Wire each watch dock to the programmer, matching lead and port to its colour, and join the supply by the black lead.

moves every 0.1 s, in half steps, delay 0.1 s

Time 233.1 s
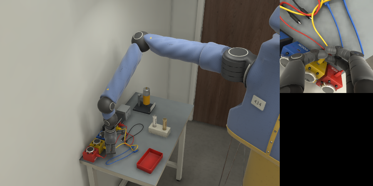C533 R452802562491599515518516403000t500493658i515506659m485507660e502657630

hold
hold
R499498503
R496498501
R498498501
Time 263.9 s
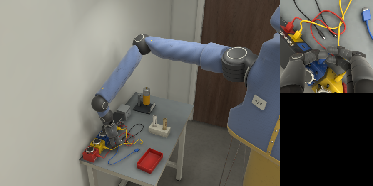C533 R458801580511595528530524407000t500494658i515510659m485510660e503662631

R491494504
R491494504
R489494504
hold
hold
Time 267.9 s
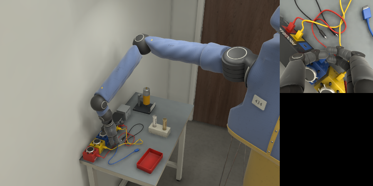C533 R457800581511595528528524407000t500494657i515509658m485511660e503662630

R500496500t500480504m500512500
R504496500t500488501i500507501m500507501
R504490500t500489501i500505501m500502501
R504482500t500491501
R509474496m500499500
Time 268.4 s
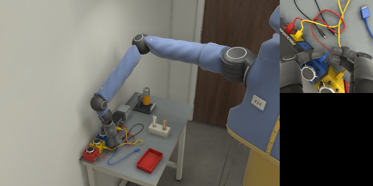C533 R457799580511595528527525407024t500476658i515522660m485522660e503661630

R514464492t500496501i500499500
R520456486t500500501
R525456482t500505500
R517472489
R507488497t500504499
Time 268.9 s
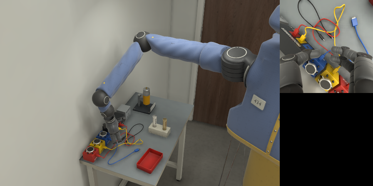C533 R461790578511595528527524407025t500474659i515522660m485522660e505659633

hold
R502498499
R502496499500502500500
R500492496496514500500
R497490493494528500500
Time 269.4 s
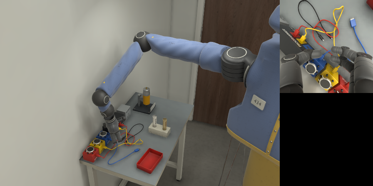C533 R461790577512595528526524407023t500476659i515522660m485522660e505658633

R493488492492542501500
R489486489491548504500
R489484489489554504500
R489486489489556504500
R487486490490556506500
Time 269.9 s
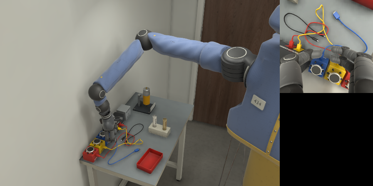C533 R458787574519597512483516403023t500476659i515522660m485522660e508657636

R487486488492556507500
R487488490491556505500
R487490488493558505500
R487494488496556506500
R487496488496556506500
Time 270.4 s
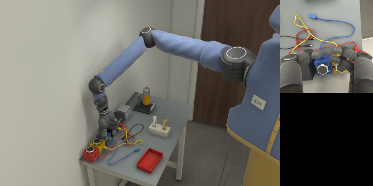C533 R454785571516599497435508425023t500476659i515522660m485522660e513656641

R485494489496558506500
R485494489496556506500
R485496489496556506500
R485496489498556505500
R483494489498556505500
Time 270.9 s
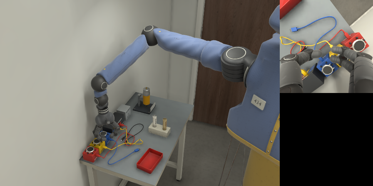C533 R449785567507599488405503469023t500476659i515522660m485522660e516654645

R483494489497554503500
R484496491499546503500
R486496492499540503500
R492496495501530502500
R494496496501522502500
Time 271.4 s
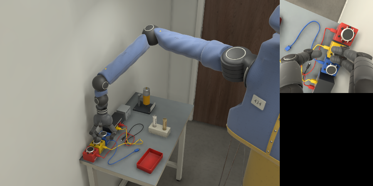C533 R444784565500599486400501510023t500476659i515522660m485522660e517654646

R499496496501512502500
hold
hold
R526498494501502497500t500503500i500498500m500498500
R549500489502506495500t500502499i500497499m500497499
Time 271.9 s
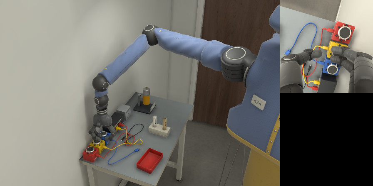C533 R444784565498599487402500520023t500477659i515522660m485522660e517654646

R569502484503508492500t500502500i500498500m500498500
R583506481505508490500t500502499i500497499m500497499
R587512475506504489500t500499500i500499500m500499500
R587518470506502489500t500500501m500501500
R583526465505500492500i500501500
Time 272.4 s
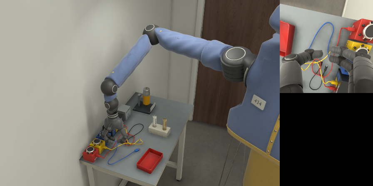C533 R464787560505600491404507526017t500479658i515519660m485518660e518654647

R579532465505500492500
R566534470505500492500
R552530473e477512479
R539526478502500495500e478506481
R529518482
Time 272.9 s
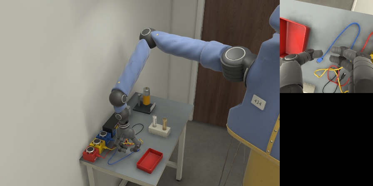C533 R481795553510599495404511527018t500479659i515520660m485520660e514657642

R517508489
hold
hold
hold
R509504518500496500500t500502499i500499500m500499500
R518510534500492500500t500504498i500497499m500497499
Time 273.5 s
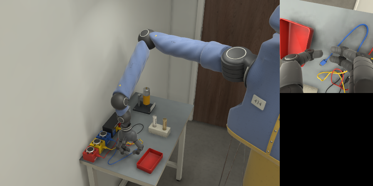C533 R484798550512599496404513527018t500479659i515520660m485520660e511658640

R523516543500492500500t500502499i500499500m500499500
R522520539501492502500t500504498i500497499m500497499
R514526525501494502500t500499501i500500501m500500501
R505530509
R502522499
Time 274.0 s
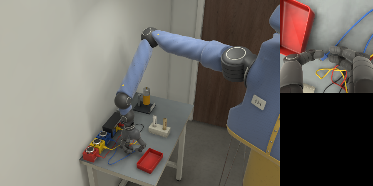C533 R488803559512599497403512521012t500483657i515517659m485518659e515657644

R502514499
hold
Ri500502502
hold
Ri500502503
